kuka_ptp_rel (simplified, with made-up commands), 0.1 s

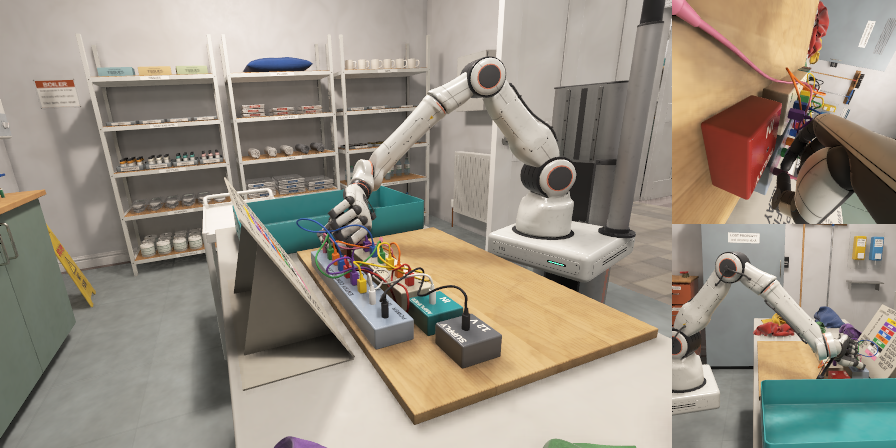R joints 33 30 102 71 68 140, 748 -199 76, 88 -13 -45, 14 99 -1, 0, tips 24 55 155, 26 80 157, 9 62 96, -14 60 83, -31 58 75. Torso joints 390. Base. Camera 1194 536 388, -53 -80 -29, -82 57 -6

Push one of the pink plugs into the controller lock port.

PTP_REL {A1 -0.02, A2 0.05, A3 -0.05, A4 -0.01, A5 -0.03, A6 0.05}
GRIP(6.6)
SET_thumb({thumb_x 1.2, thumb_y -1.7, thumb_z -0.7})
SET_index({index_x 0.5, index_y 1.6, index_z -0.1})
